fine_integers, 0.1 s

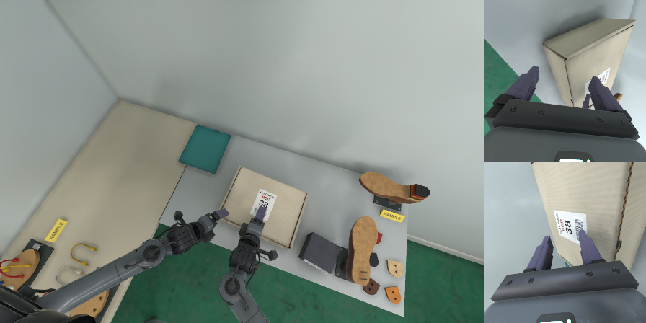R 379 7 961, 82 -5 -57, -57 3 -82, 49. L 302 155 948, 50 -27 -82, 72 -39 57, 94. Base. Head 20 66. Camera 216 20 1792, 38 14 -91, 34 -94 0
37851,696,96070,-16047,16942,-8852,4909,30236,15451,94774,22212,13301,4127,9397,0,0,0,3492,11502

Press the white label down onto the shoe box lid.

35495,-164,98215,-16018,16975,-8882,8189,26956,17113,97008,20955,12546,4976,9400,3,-11,-3,3482,11499
